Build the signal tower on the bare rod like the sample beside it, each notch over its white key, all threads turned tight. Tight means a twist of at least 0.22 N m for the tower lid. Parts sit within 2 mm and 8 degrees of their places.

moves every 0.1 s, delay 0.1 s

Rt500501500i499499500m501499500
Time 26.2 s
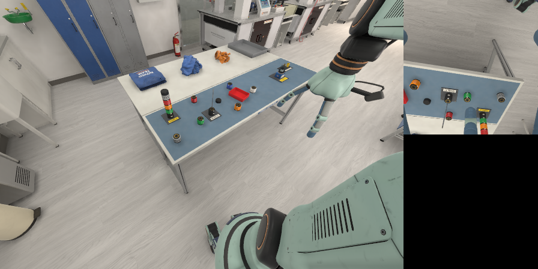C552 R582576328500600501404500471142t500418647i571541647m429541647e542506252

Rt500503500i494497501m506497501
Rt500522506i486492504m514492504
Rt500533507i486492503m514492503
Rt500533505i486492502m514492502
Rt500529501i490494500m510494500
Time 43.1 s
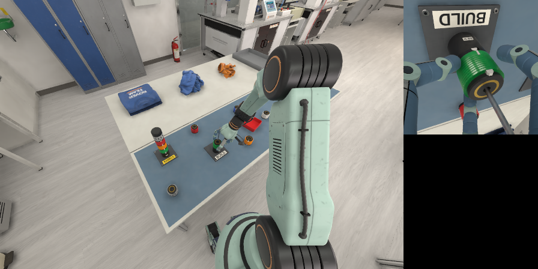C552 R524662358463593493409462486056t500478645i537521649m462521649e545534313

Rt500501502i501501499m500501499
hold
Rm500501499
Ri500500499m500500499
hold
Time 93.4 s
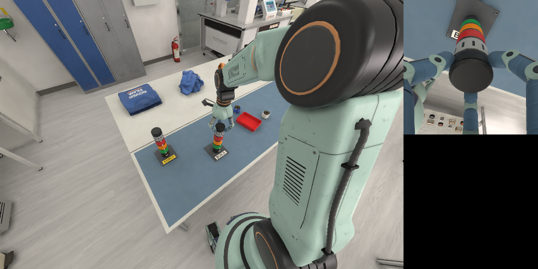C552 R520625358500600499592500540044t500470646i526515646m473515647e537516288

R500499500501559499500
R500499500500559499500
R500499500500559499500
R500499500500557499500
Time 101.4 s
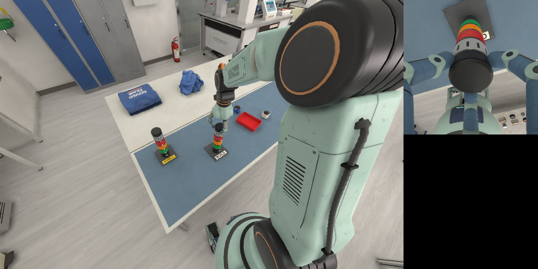C552 R520625358500600500593500464044t500470646i526515646m474515646e537516288

R500500500500548500500i484493494m516490493
R500500500500535499500
R499500500500519499500
R499500500500506500500
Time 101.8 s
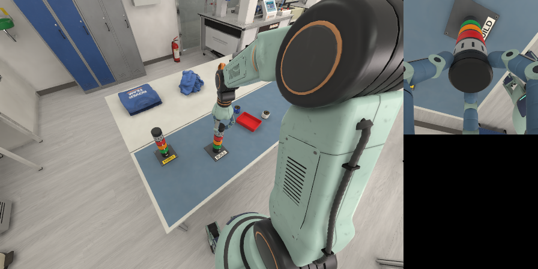C552 R520625358500600500547500412044t500470646i526515646m474515646e537516288

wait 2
Rt500506498i492496497m508495497
Rt500499500i499500500m501500500
R500500501t500498500i502501500m498501500
R500500501500497500500t500496500i503502500m497502500
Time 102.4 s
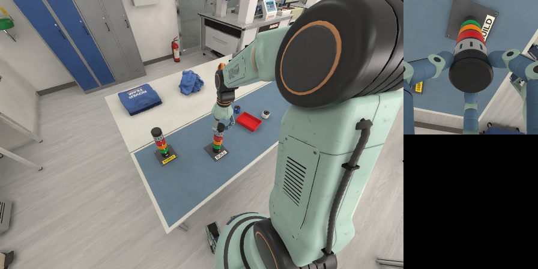C552 R520625358500600500542500409046t500470646i527516646m474516646e537516288

R500500500500484500500
R500500500499469500500
R500500500499455500500m499500500
R499500500500445500500t500499500i501500500m499500500
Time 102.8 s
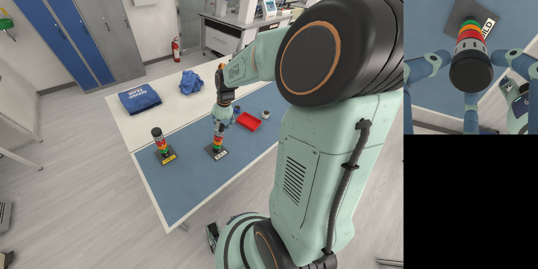C552 R520625358500600500563500422052t500466646i529517646m471518646e537516288

R499500499500442501500m499500500
R500500499499442501500
R501500500500442500500m499500500
R500500500500442500500
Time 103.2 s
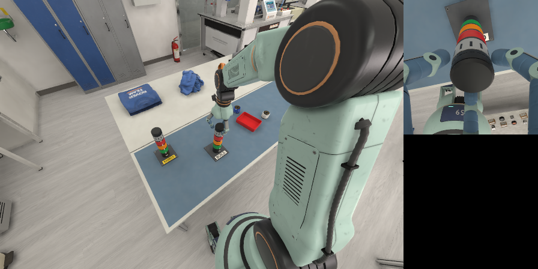C552 R520625358500600500600500496054t500465646i530517646m470518646e537516288

R500500500500440501500
R500500500499440501500
R500500500499441500500
R500500500500442500500
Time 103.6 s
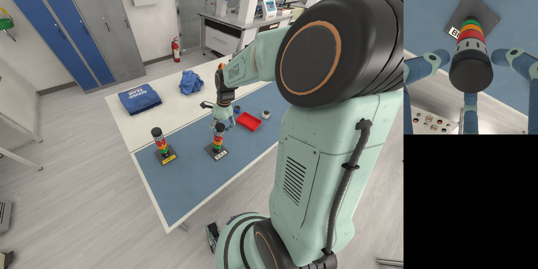C552 R520625358500600500566500575054t500465646i530517646m469517646e537516288

R500500500500442501500
R500500500500441501500
R501500500500442500500
R501500500500442500500
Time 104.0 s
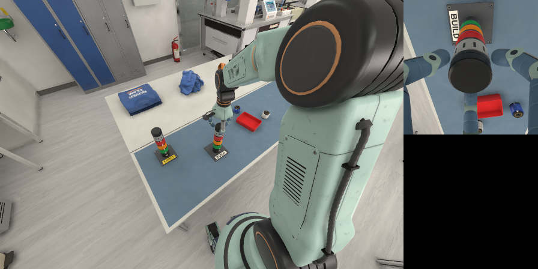C552 R520625358500600500483500598054t500465646i530517646m469517646e537516288

R500500500499442500500
R500500500499441500500
R500500500500441500500
R500500500500441501500
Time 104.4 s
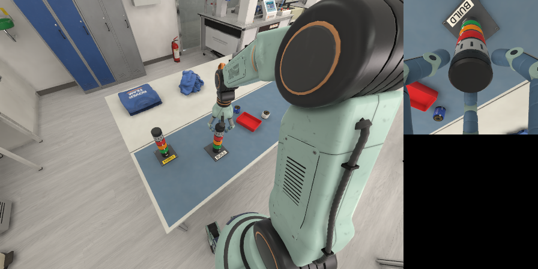C552 R520625358500600500413500550054t500465646i530517646m469517646e537516288

R500500500500441500500
R500500500500441500500
R500500500499441500500
R500500501499441500500
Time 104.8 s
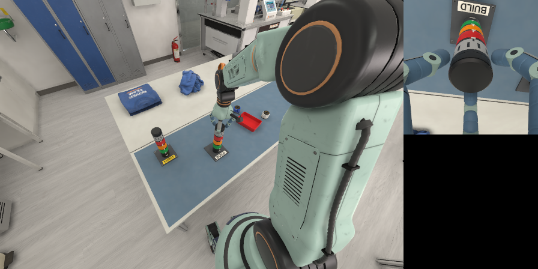C552 R520625358500600500407500463054t500465646i530517646m469517646e537516287

R500500501500441501500
R500500500500443501500
R500500500500452500500
R500500500500464500500
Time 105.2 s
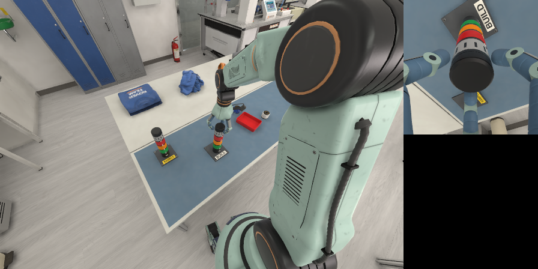C552 R520625358500600500469500405054t500465646i530517646m469517646e537516288

R500500500500481500500
R500500500500494500500
hold
hold
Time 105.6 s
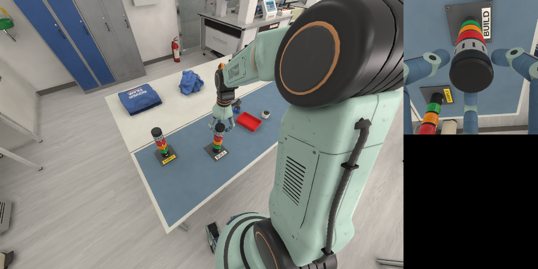C552 R520625358500600500502500400054t500465646i530517646m469517646e537516288

Rt500505500i495497500m505497500
R501501499t500501500i499499500m501499500
Rt500505499i493496498m507496498
R500500500500501500500t500504500i496498500m500501500
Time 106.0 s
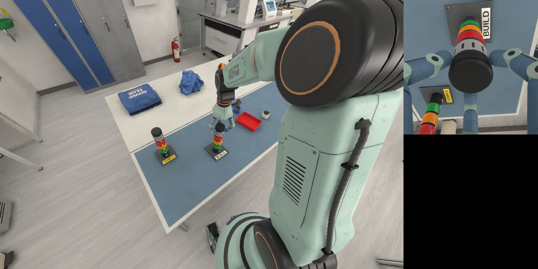C552 R520625358500600500502500400049t500467646i528516646m471516646e537516288

Rt500504501
R500500500500503500500t500502500i496498499m505497499
R500500500500516500500t500507497i489494496m512492496
R500500500500531500500t500511495i484491493m518489493
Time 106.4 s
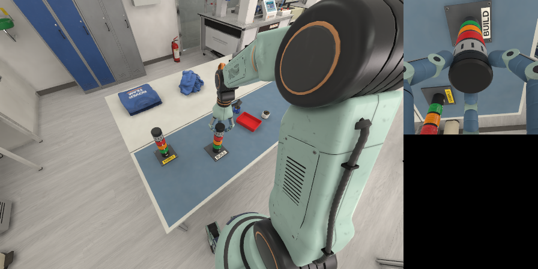C552 R520625358500600500496500400047t500469647i527515646m472516646e537516288

R500500500500545500500m516490494
R500500500500554500500
R500500500500557500500
R500499500500558499500
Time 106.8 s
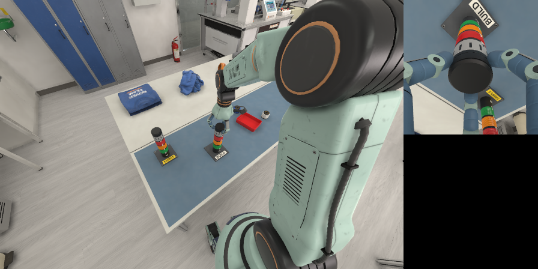C552 R520625358499600500433499426045t500470646i526514646m474516646e537516288

R500499500500559499500m514490494
R500500500500559499500
R500500500500559499500
R500499500500559499500
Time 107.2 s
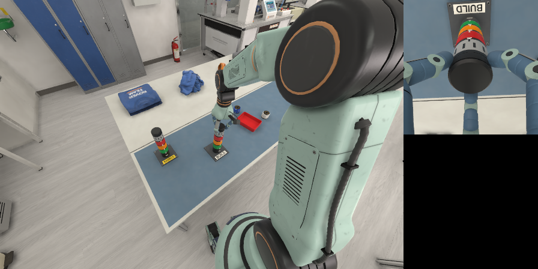C552 R520625358500600500400500506045t500470646i526514646m474515646e537516288

R500499499500559500500
R500500499501559500500
R500500499500559499500
R500499499500559499500
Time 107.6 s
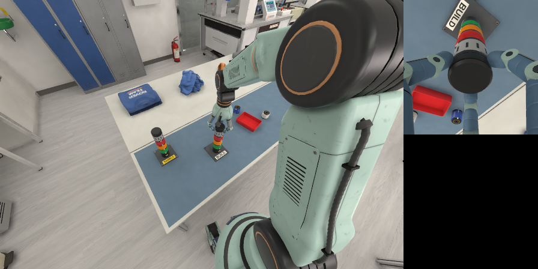C552 R520625358500600500442499581045t500469646i526514646m473515646e537516287

R500499500500558500500
R500500499500559500500
R500500499500560500500i485493494
R500499499500559500500
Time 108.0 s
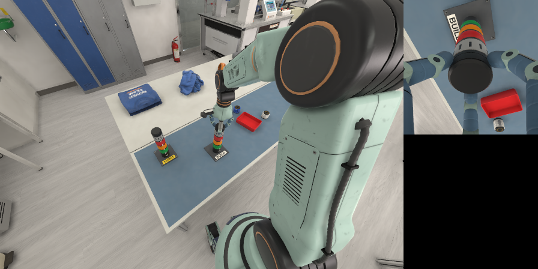C552 R520625358500600500526500597044t500470646i526515646m473515646e537516288

R500499500500559500500
R500500500500558499500
R500500500500559499500
R500499500500559500500
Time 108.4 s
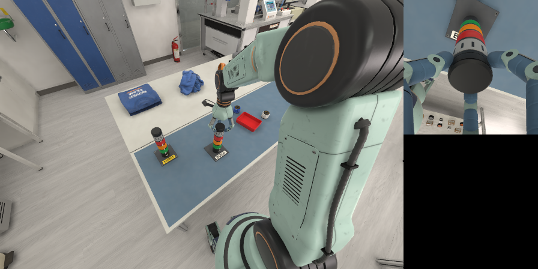C552 R520626358500600500591500541044t500470646i526515646m473515646e537516288

R500499500500559500500
R499500500500559500500
R499500500500559500500
R500499500500557499500
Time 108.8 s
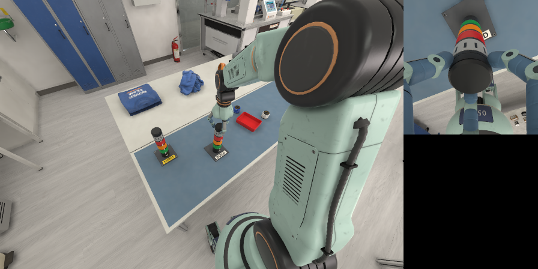C552 R520626358500600500589500455044t500470646i526515646m473515646e537516288

R500499500500548499500
R499500500501535500500
R500499500501520500500
Ri484493494m514489494
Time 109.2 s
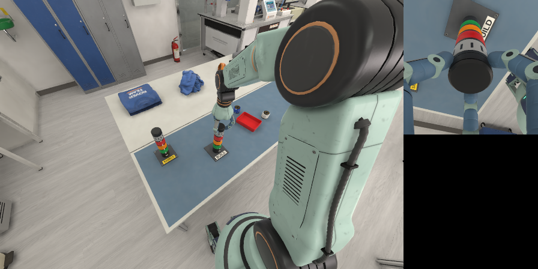C552 R520626358500600500545500410044t500470646i526515646m473515646e537516288

hold
hold
R499500501t500505498i492496497m508495497
Rt500501500i500499500m501500500
Rt500498500i502501500m498501500
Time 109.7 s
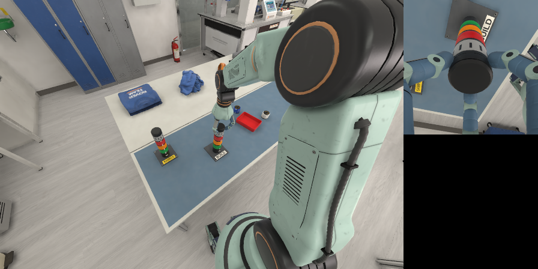C552 R520626358500600500542500409045t500469646i526516646m473515646e537516288

R499499500500497500500t500497500i502501500m498501500
R499500500499484500500
R499500500499468500500t500499500i501500500
R500500500500455500500
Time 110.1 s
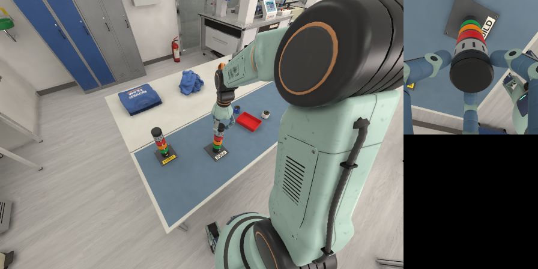C552 R520625358500600499557500418051t500467646i528517646m471517646e537516288

R500500500500446501500
R500500500500442501500i501500500m499500500
R500500500500441501500t500499500
R500500500500441500500
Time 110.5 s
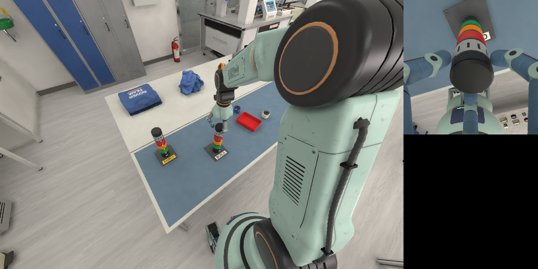C552 R520625358500600500599500485051t500467646i529517646m470517646e537516288

R500500500500441500500m500501500
R500500499499441501500
R500500499499441501500i501500500m500501500
R500500500500441500500t500499500i501501500
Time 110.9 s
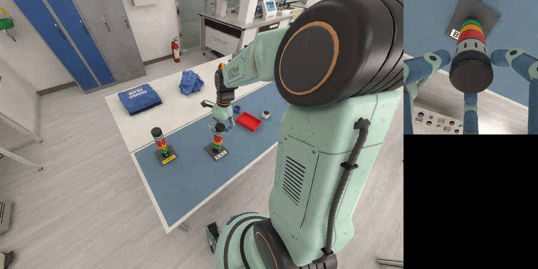C552 R520625358500600500574501568053t500466646i529517646m470517646e537516288

R500500500500441500500t500499501
R500500500500442501500t500499501m499500501
R501500500500442501500m499500500
R501500500500441500500
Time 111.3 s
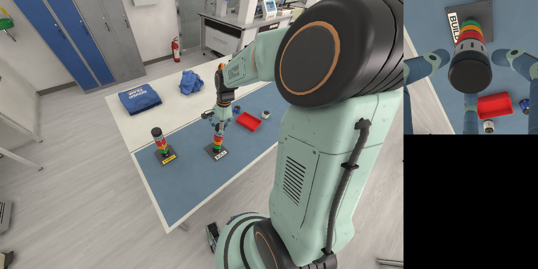C552 R520625358500600500494500600055t500465647i530518646m469518647e537516288

R500500500499441500500
R500500500499441500500
R500500500500440501500
R500500500500441501500
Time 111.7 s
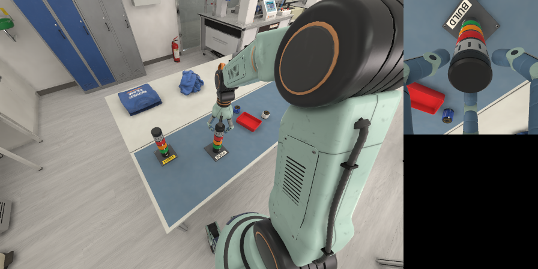C552 R520625358500600500418500558055t500465647i530518646m469518646e537516288

R500500500500444500500
R500500500500452500500
R500500500500464500500
R501500500500481500500
